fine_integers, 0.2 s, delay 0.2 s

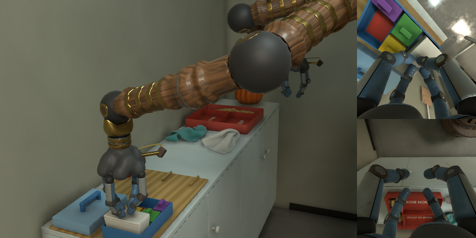R 372 -529 948, 0 0 -100, 70 71 0, 51, tips 0 -35 179, 35 0 179, 0 35 179, -35 0 179. L 616 550 859, 0 -1 -100, -100 1 0, 7, tips 0 14 178, 21 0 178, 0 -13 179, -21 1 178. Base. Camera 59 1326 1391, 43 -86 -29, -90 -44 -4
37205,-52923,94750,11968,29034,-29,5076,0,-3498,17863,3483,48,17867,18,3538,17893,-3495,-14,17910,61591,55014,85887,22042,-22326,50,656,0,1366,17792,2069,26,17789,-31,-1251,17856,-2138,77,17827,0,0,0

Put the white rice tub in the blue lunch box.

37194,-52929,94751,11971,29040,-8,5094,0,-3505,17861,3472,49,17871,19,3591,17928,-3483,-5,17914,61629,55044,84902,22048,-22343,52,0,0,370,17231,564,-12,16987,-100,453,16852,-540,49,17034,-11,-3,-1
